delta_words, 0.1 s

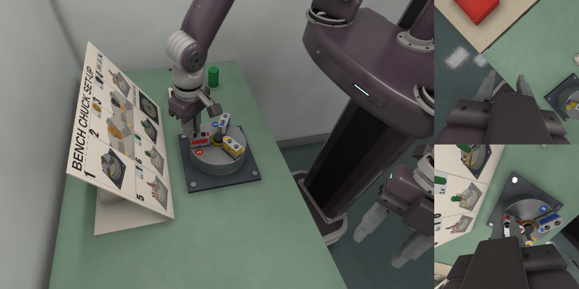R -49 495 453, 0 100 0, 61 0 79, 16. L 267 395 132, -22 94 -27, -78 -1 63, 48. Base. Camera 624, 3 77 63, 100 -4 0

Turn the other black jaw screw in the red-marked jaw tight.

R left 1 near 4 ccw 26 L right 0 B500500500
